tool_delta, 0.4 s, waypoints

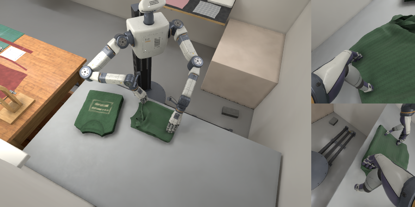R -75 1266 873, -16 97 18, 88 23 -42, 70, tips 15 4 124, 21 89 125, 4 89 125, -13 90 122, -28 91 108. L 161 1279 645, -8 100 3, 43 1 90, 96, tips 16 8 123, 21 -106 124, 4 -106 125, -13 -107 122, -28 -103 103. Base. Camera 1299, 3 84 54, 100 -4 0

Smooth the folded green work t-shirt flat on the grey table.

R499497492500500500500t500500500i500500500m501500500r500499500l500501500 L499501505499500500500t500500500i500500500m499500500r500499500l500498500 B500500500
